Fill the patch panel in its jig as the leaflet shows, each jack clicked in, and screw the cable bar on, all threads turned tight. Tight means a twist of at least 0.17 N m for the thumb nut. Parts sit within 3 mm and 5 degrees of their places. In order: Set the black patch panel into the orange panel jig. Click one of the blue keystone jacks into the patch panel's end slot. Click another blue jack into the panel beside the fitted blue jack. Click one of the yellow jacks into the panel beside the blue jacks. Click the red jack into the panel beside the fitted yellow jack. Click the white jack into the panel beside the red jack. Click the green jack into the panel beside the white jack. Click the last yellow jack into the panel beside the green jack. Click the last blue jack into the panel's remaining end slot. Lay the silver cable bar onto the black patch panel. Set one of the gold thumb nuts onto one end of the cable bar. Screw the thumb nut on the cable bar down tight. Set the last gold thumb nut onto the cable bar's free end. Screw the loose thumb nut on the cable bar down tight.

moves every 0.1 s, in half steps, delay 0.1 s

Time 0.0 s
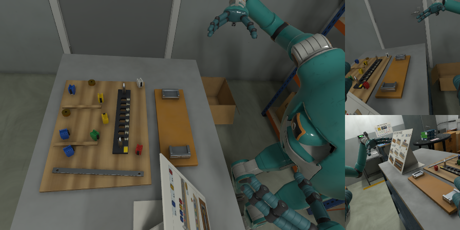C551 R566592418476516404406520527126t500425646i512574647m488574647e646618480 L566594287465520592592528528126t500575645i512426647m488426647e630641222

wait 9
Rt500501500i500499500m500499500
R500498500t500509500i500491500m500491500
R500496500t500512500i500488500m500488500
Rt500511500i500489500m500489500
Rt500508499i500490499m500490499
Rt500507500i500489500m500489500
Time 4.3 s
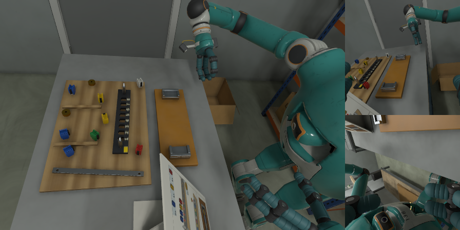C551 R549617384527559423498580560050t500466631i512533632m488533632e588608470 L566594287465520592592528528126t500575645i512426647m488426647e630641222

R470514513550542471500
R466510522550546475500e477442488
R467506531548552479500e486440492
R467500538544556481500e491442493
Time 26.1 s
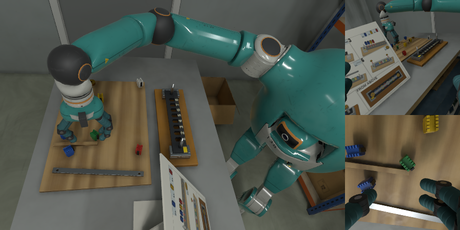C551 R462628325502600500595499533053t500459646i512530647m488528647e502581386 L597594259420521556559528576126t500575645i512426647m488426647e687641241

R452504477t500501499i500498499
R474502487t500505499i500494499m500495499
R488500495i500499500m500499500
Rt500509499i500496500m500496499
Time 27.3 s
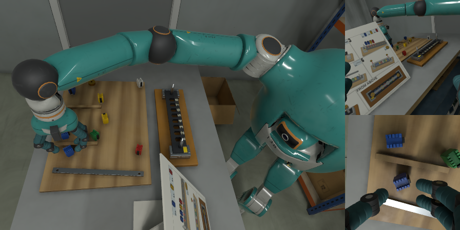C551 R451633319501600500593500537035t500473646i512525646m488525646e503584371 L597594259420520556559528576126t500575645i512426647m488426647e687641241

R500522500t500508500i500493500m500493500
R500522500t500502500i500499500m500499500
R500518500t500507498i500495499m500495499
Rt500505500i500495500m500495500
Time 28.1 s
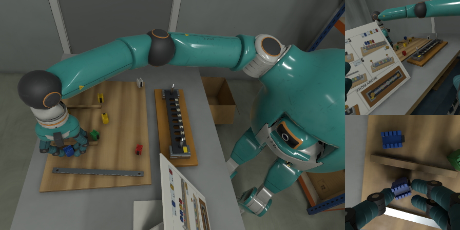C551 R451638319500600500593500536020t500481646i512519647m488518646e503586371 L597594259420520556559528576126t500575645i512426647m488426647e687641241

Rt500511496i500492497m500493497
Rt500518493i500487495m500489496
Rt500516493i500486495m500490496
Rt500515494i500483494m500492497
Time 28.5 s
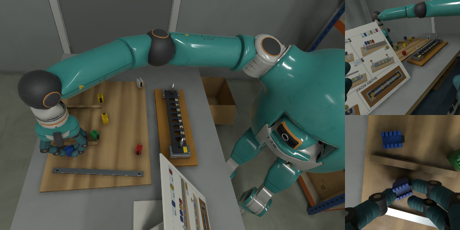C551 R451638319500600500593500536015t500484645i512519647m488513645e503586371 L597594259420520556559528576126t500575645i512426647m488426647e687641241

Rt500512495i500481493m500496499
R500492500i500480493
R500480500t500512495i500479492
R500462500
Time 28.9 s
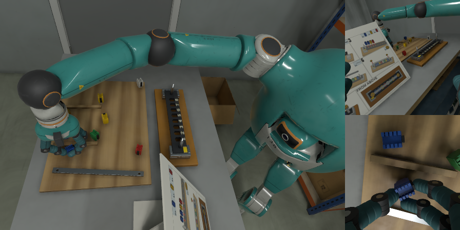C551 R451638319500600500593500536008t500487644i512521647m488504642e503586371 L597594259420520556559528576126t500575645i512426647m488426647e687641241

R503440501500498500500
R513428502502488499500
R529430506502472499500
R551448512503452498500
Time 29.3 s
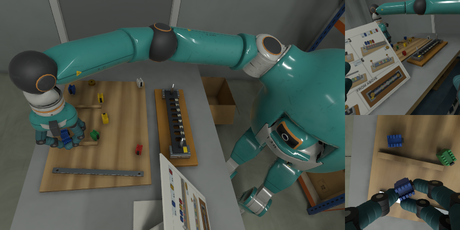C551 R451628319500600500593500538008t500487644i512521647m488504642e504581371 L597594259420520556559528576126t500575645i512426647m488426647e687641241

R573474518503430498500
R588494520502416496500
R596500522504410495500
R596502522505408497500e502492559
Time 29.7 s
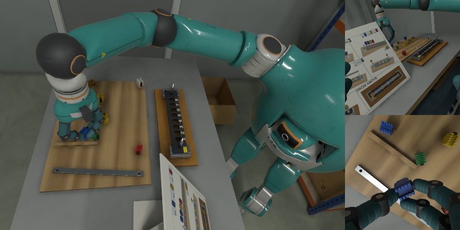C551 R466619322500600502563498578008t500487644i512521647m488504642e503578384 L597594259420520556559528576126t500575645i512426647m488426647e687641241

R595502521505408497500e505488553
R596502522505408497500
R598502521506408499500
R598502521504408500500i500478492m500499500
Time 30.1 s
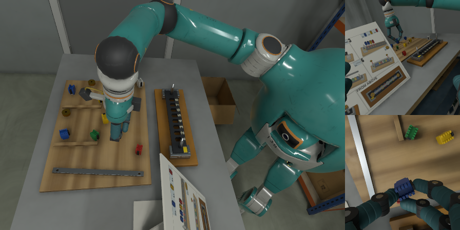C551 R487619327498600505500495600008t500487644i512521647m488504642e504576395 L597594259420520556559527576126t500575645i512426647m488426647e687641242

R598502521504408500500
R596500522503408501500
R596500522502408499500
R591502521502414499500
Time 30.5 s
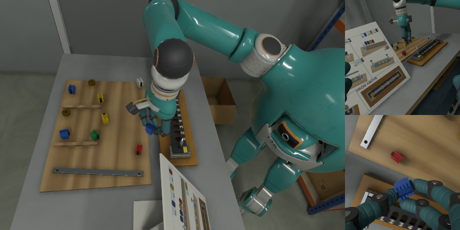C551 R508619332492600504436491577008t500487644i512520647m488503642e505575402 L597594259420520556559527576126t500575645i512426647m488426647e687641242

R580502518503424501500e505486513
R561504513500442500500e505490509
R537510508500466500500
R516524504501486497500
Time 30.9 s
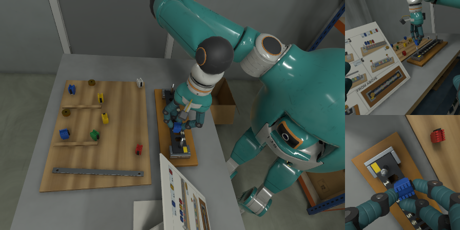C551 R525619336489599500406489531008t500487644i512520647m488503642e506573405 L597594259420520556559528576126t500575645i512426647m488426647e687641242

R504538500501494497500
R500542500
R500532500t500512496i500478491
R500518500
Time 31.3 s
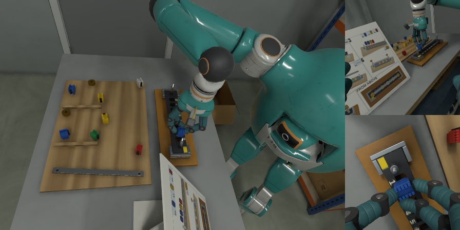C551 R527626336490599500403490524008t500487644i512520647m488503642e506575406 L597594259420520556559528576126t500575645i512426647m488426647e687641242

R500508500
hold
hold
R500504500497502495500
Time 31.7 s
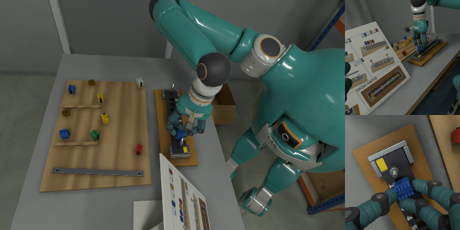C551 R527629336490599499403490524008t500487645i512520647m488503642e506576406 L597594259420520556559528576126t500575645i512426647m488426647e687641242

R500508500495504491500
R498508501496504493500
R500506500
R500506500
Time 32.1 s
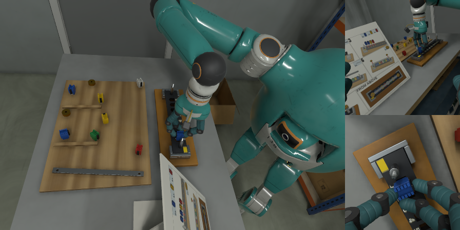C551 R527630336494600497404495526008t500487645i512520647m488503642e506576409 L597594259420520556559528576126t500575645i512426647m488426647e687641242

R500508500
R500508500
R500510500
R500516500
